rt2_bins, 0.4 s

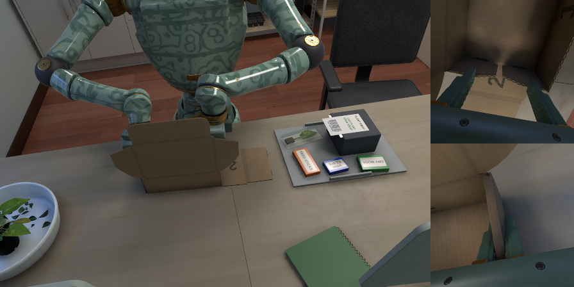R 545 -130 779, 58 4 -82, 7 -100 1, 9. L 507 86 831, 0 -2 -100, -100 -7 0, 76. Base. Camera 1152 146 1510, -70 -7 -71, -1 100 -8

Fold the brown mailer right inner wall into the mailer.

0 128 128 126 127 128 128 240 128 128 128 129 128 128 77 128 128 128
